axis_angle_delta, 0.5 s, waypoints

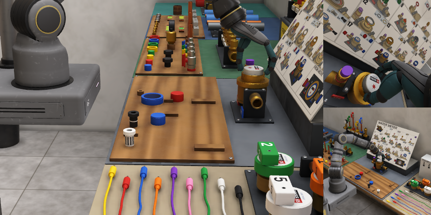R 573 -6 935, 0 2 -100, 93 -36 -1, 53, tips 13 6 105, 20 72 106, 6 72 105. Base. Camera 389 -1261 1264, -3 95 -32, 100 3 0

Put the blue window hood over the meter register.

position: -6.9 1.5 2.3; rotation: -0.04 0.03 -1.00 17.4; gripper: 6.6; thumb: -0.1 -0.7 0.0; index: 0.0 0.6 0.0; middle: 0.0 0.7 0.0
